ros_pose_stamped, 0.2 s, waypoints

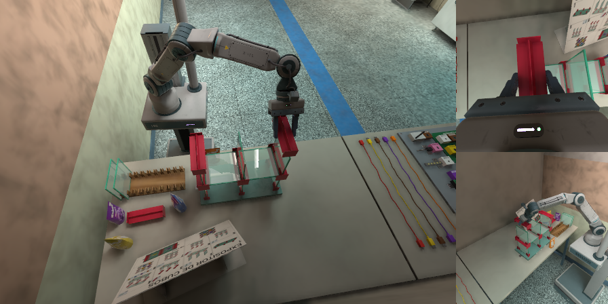R 473 536 1233, 57 4 -82, 8 -100 0, 55. Base. Camera 907 322 1825, -53 1 -85, 4 100 -1
pose: {position: {x: 0.4727, y: 0.5361, z: 1.2329}, orientation: {x: -0.954, y: -0.037, z: -0.297, w: 0.009}}
gripper: {position: 0.0552}
base: {forward: 0.0000, left: 0.0000, turn_left: 0.000}

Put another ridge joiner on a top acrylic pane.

pose: {position: {x: 0.4692, y: 0.5515, z: 1.2174}, orientation: {x: -0.950, y: -0.045, z: -0.308, w: 0.014}}
gripper: {position: 0.0452}
